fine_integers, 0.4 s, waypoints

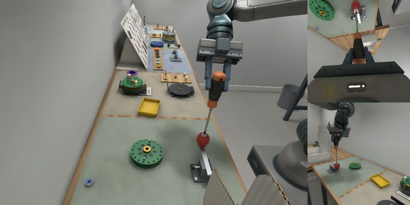R 433 -4 1117, 9 70 -71, -99 13 1, 33. Camera 615 439 1348, -4 -83 -55, -100 1 6
43318,-391,111651,-16276,18577,6796,3256

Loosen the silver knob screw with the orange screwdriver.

43398,-364,111345,-18927,16572,7886,0
